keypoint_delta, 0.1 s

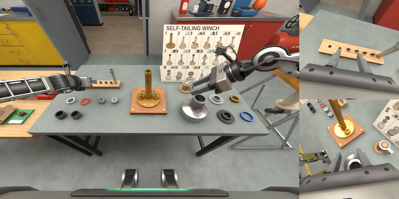R 193 293 311, -58 76 27, 43 1 90, 49. L -360 392 471, 0 62 79, 100 0 0, 49. Base. Head 0 50. Camera 468, 0 77 64, 100 0 0

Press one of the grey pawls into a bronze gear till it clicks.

R500500500 L500501502 B500500500
